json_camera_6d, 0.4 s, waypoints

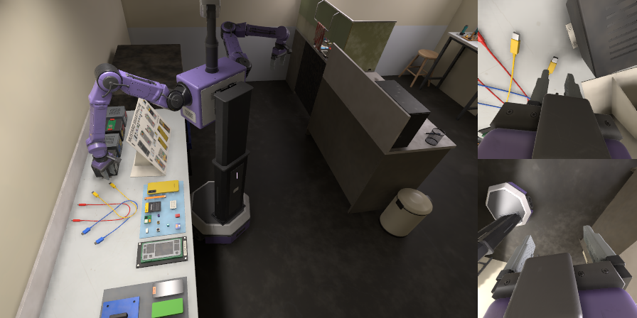R 258 -634 1816, -6 70 71, 69 -49 54, 94. L -668 81 1383, -6 70 72, 42 -63 65, 32. Base. Camera 1154, 6 -70 -71
{"right": {"position": [0.258, -0.634, 1.816], "rotation": [-0.721, -0.521, 0.458, 0.691, -0.485, 0.536], "gripper": 0.094}, "left": {"position": [-0.668, 0.081, 1.383], "rotation": [-0.906, -0.336, 0.257, 0.419, -0.634, 0.650], "gripper": 0.032}, "base": [0.000, 0.000, 0.000]}

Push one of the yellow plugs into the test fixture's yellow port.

{"right": {"position": [0.258, -0.634, 1.816], "rotation": [-0.720, -0.521, 0.458, 0.691, -0.485, 0.535], "gripper": 0.094}, "left": {"position": [-0.665, 0.117, 1.394], "rotation": [-0.788, -0.472, 0.395, 0.613, -0.539, 0.578], "gripper": 0.032}, "base": [0.000, 0.000, 0.000]}
